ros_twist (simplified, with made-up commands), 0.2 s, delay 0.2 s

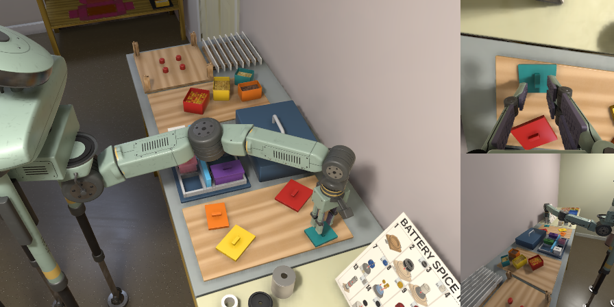R 901 -92 71, -1 0 -100, -92 -38 0, 33. Base. Camera 601 -815 1082, 3 71 -70, 100 -5 -1

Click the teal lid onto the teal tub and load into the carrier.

twist: {linear: {x: -0.003, y: 0.000, z: -0.013}, angular: {x: 0.00, y: 0.00, z: 0.00}}
gripper: {position: 0.032}
cmd_vel: {linear: {x: 0.000, y: 0.000}, angular: {z: 0.00}}
